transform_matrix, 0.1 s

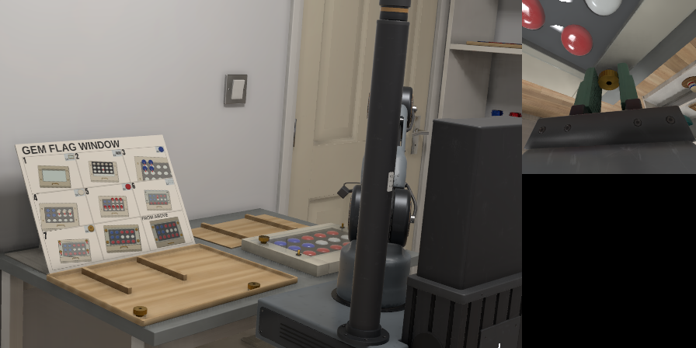R 398 -431 51, 0 1 -100, 73 -68 0, 25. Base. Camera -876 1196 561, 72 -67 -18, -67 -74 7
matrix: 0.681 0.733 0.001 0.398 0.733 -0.681 0.007 -0.431 0.006 -0.004 -1.000 0.051; gripper: 0.025
base: 0.000 0.000 0.000

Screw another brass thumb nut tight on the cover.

matrix: 0.936 0.352 0.004 0.398 0.352 -0.936 0.006 -0.431 0.006 -0.004 -1.000 0.051; gripper: 0.021
